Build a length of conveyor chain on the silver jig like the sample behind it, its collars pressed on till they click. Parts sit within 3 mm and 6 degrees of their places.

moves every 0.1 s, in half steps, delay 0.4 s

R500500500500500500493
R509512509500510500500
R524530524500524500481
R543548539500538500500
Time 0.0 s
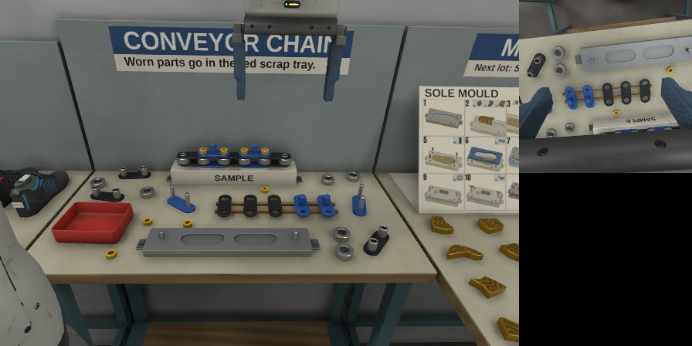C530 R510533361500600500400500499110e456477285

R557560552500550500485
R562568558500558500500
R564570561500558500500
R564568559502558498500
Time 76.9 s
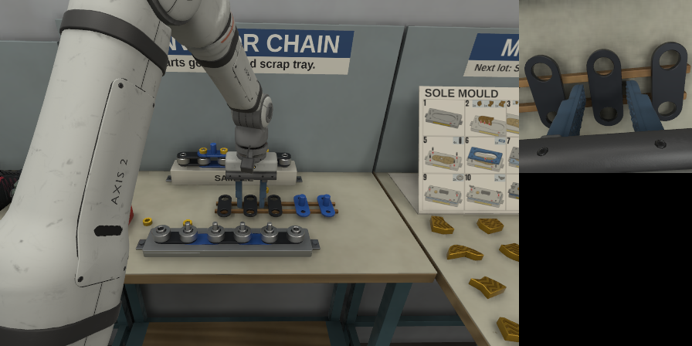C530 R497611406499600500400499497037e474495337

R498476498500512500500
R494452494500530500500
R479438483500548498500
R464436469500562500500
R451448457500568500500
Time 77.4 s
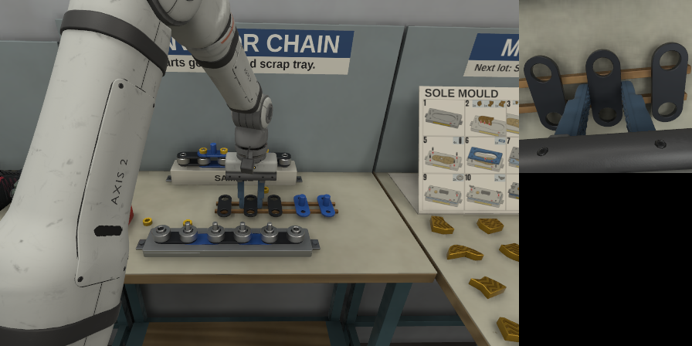C530 R497611406499600500400499498031e474495337

R441462448500570500500
R436476445500570500500
R434486443500568502500
R436494441500568502500
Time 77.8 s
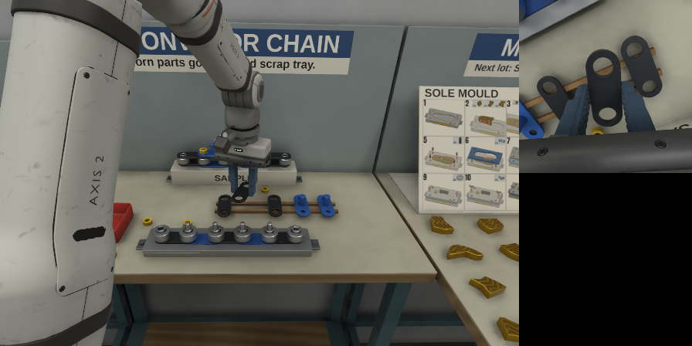C530 R491598401500600501407500537031e470489328

R436500441498570502500
R434504443498570502500
R438506446500568500500
R449506454500556500500
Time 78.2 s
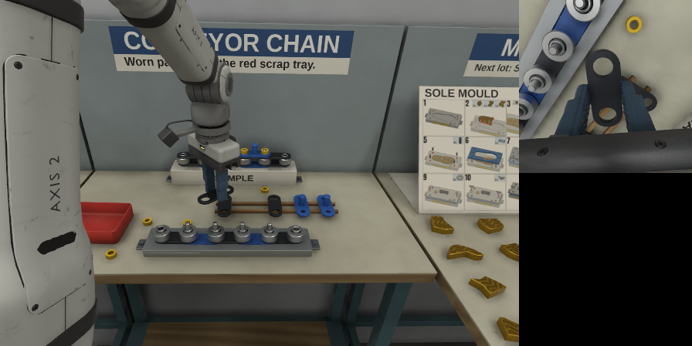C530 R477594389500600501437500578031e462483315

R462506467500540502500
R481504485500522502500
R494502496
hold
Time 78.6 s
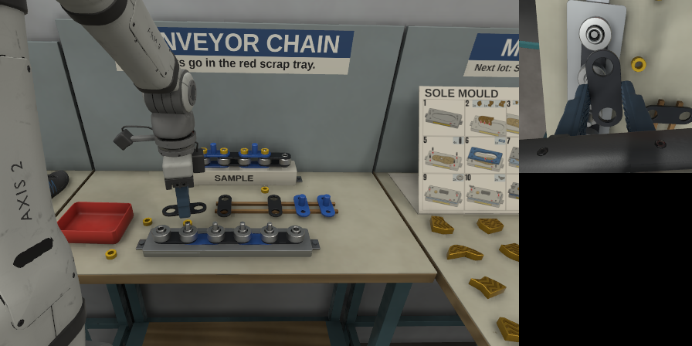C530 R464595376501600500483500599031e457479304

hold
R500510500
R500522502
R500528502
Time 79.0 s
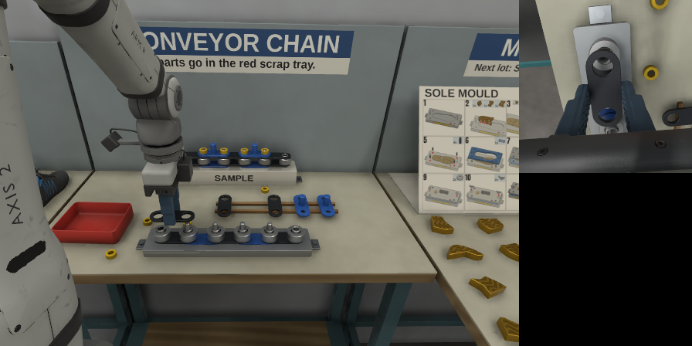C530 R460596373500600500497500600031e456479301

R502526500500498500500
R502522500
R500520500
R498512500
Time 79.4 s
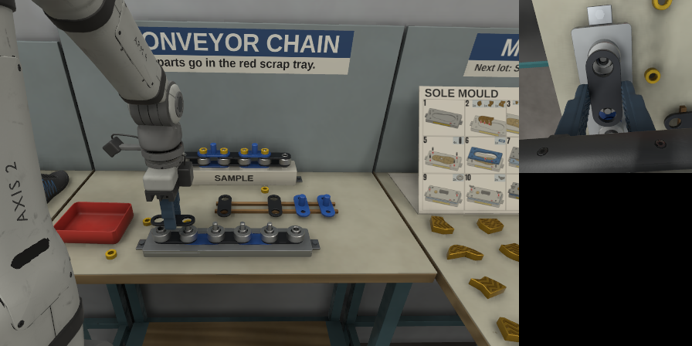C530 R460599373500600500497500600031e456479303

R500504500
hold
hold
R500500500500500500511
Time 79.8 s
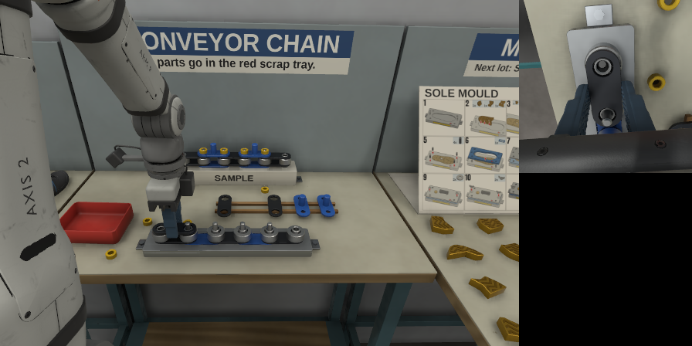C530 R460604373500600500496500600031e457480307

hold
hold
hold
R500496500500498500500
R500480500500488500500
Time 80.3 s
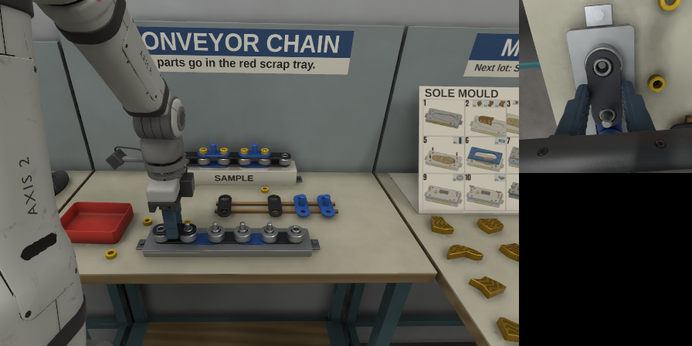C530 R460604374500600500496500600036e457480307

R504462504500472500500
R515456519500452500500
R525462538500438500505
R533482550500432500500
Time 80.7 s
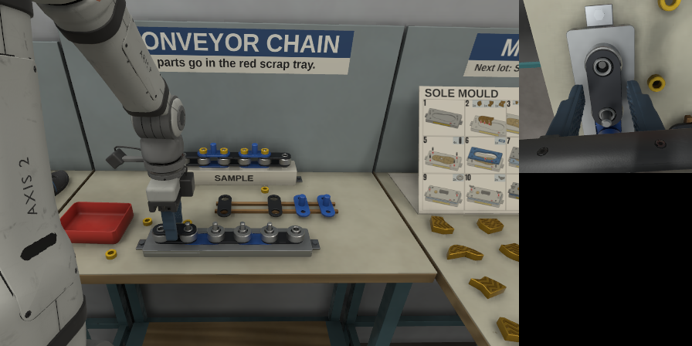C530 R460604374500600500496500600042e457480307

R536498555500430500508
R538510555500428498500
R538516555500428498500
R536520553500430500500
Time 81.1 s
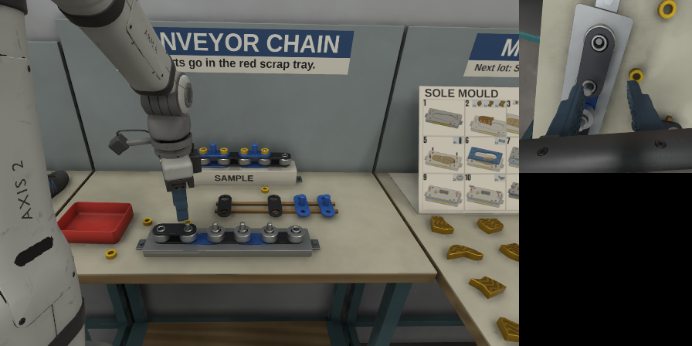C530 R463595378500600500464500593042e457479305

R536522553500430500500
R537524551500430500500
R535524549500432500500
R527520540502444500500
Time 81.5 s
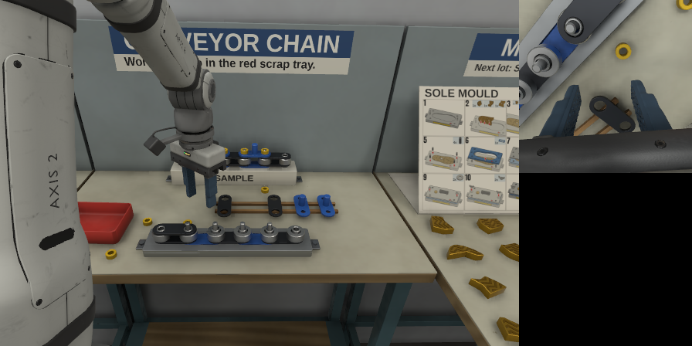C530 R472597391500600500417500556050e460483316

R520514529502458498500
R511506515500476498500
R504502506
R500500500
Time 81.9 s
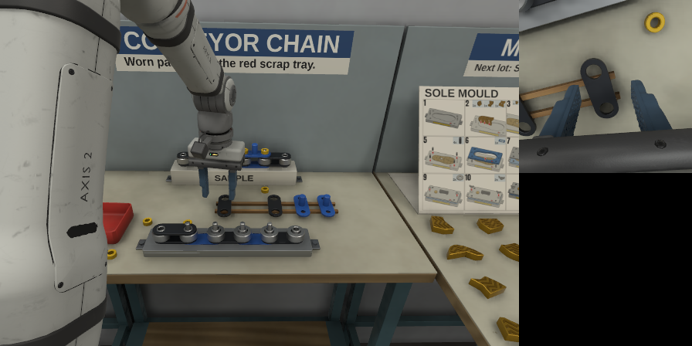C530 R480602402499600499400500508050e465488328

hold
hold
hold
R498512500502500500500
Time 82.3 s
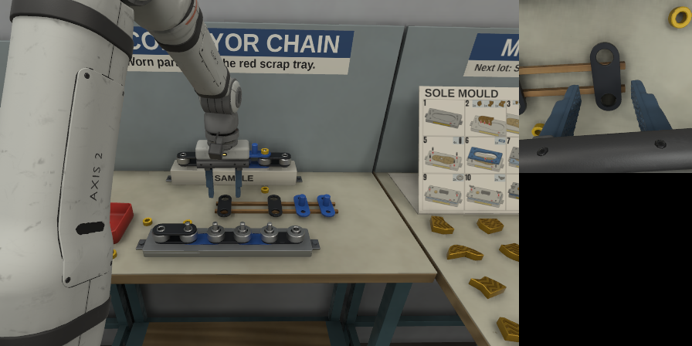C530 R482604405500600499400500494050e466490332

R498524500
R498530500
R500530500500500500478
R500520500
R500512498
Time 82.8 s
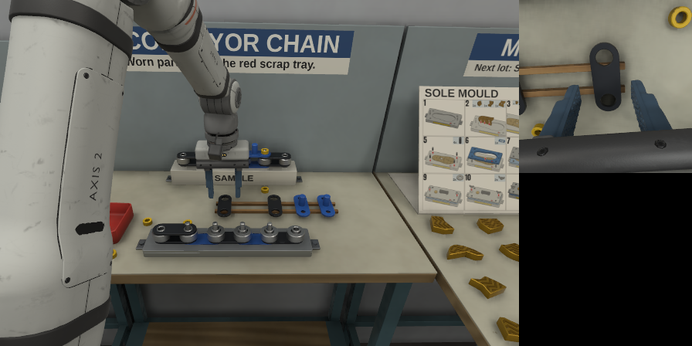C530 R481605405500600500400500494050e466490332

hold
R500500500
hold
hold
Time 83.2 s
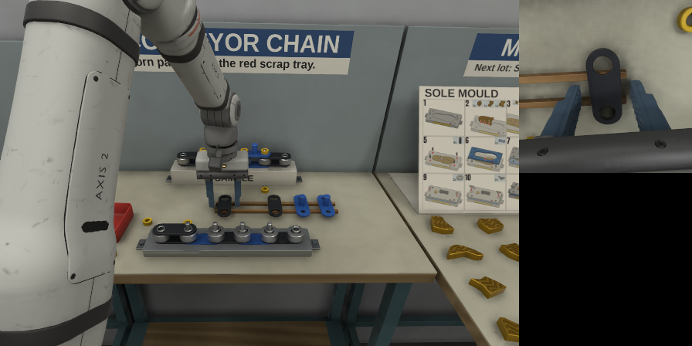C530 R481611405500600500400500494044e467492335

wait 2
R502478498500516500500
R504454496500532500500
R515440485500548500500
R530438472500562500500
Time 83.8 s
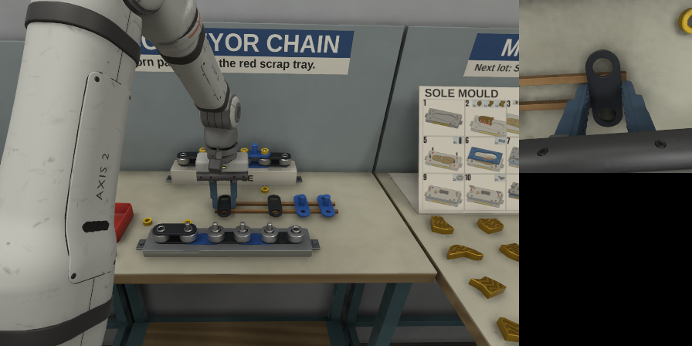C530 R481611405500600500400500494031e467492335

R543448461500570500500
R549460451500570500500
R556476448500570500500
R558486446500570500500
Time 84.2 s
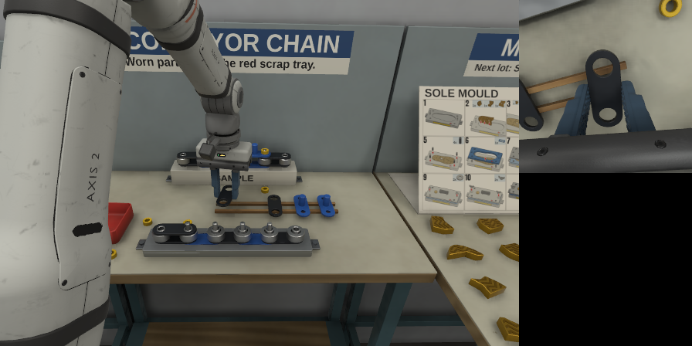C530 R484602403500600500402500522031e466489330

R558492446500570500500
R558498444498570500500
R558504444498570500500
R558508448500566500500
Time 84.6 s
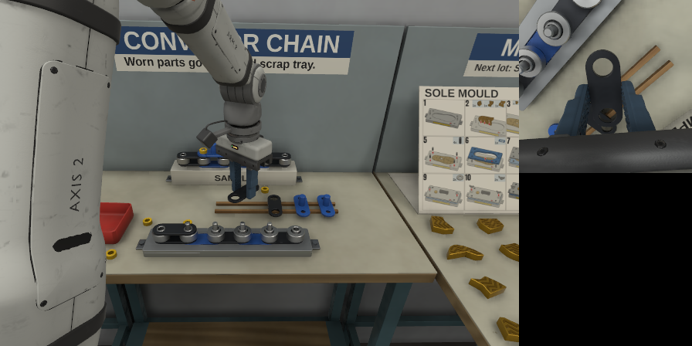C530 R495594393500600501427500569031e468485320

R547508457500554500500
R532506470500540500500
R517504485500522500500
hold
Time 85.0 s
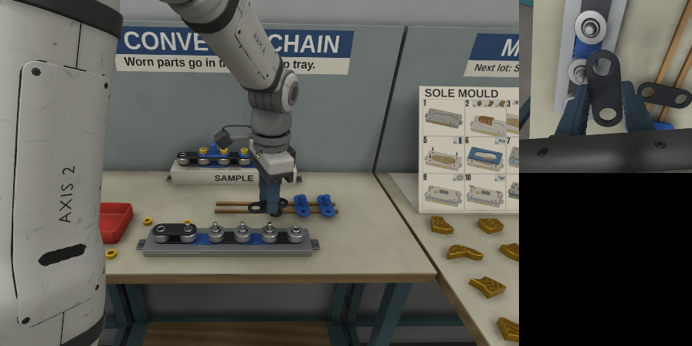C530 R506594382500600500466500594031e471483314

hold
hold
R498510500
R496520500
